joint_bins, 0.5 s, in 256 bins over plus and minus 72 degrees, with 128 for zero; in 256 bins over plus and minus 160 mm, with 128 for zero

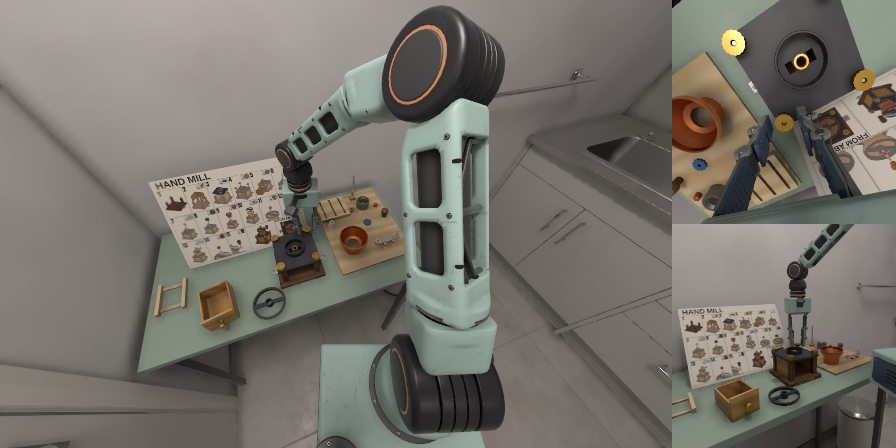R joints -2 36 35 104 -27 48 -135, 459 231 118, 1 0 -100, -8 100 0, 36. Torso joints 379. Base. Camera -3 135 691, 64 0 -77, 0 -100 0

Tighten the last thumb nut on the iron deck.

128 128 128 128 128 128 117 0 128 128 128 128
